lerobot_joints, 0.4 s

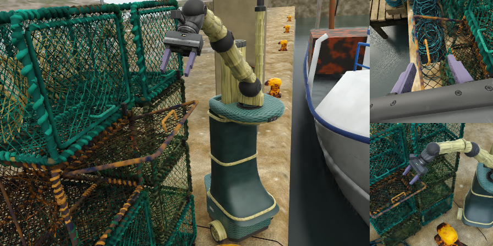R joints 67 41 36 34 -28 63 -6, 469 -589 1291, 45 -57 -69, -68 -72 15, 64. Torso joints 626. Camera 1242 -910 1478, -84 37 -40, 43 90 -8
{"j1.pos": 67.4, "j2.pos": 40.6, "j3.pos": 36.2, "j4.pos": 34.4, "j5.pos": -28.2, "j6.pos": 63.1, "j7.pos": -6.4, "grip.pos": 58, "t1.pos": 625.7}

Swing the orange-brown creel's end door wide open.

{"j1.pos": 67.2, "j2.pos": 40.9, "j3.pos": 36.2, "j4.pos": 33.8, "j5.pos": -28.2, "j6.pos": 63.6, "j7.pos": -6.6, "grip.pos": 63, "t1.pos": 625.7}
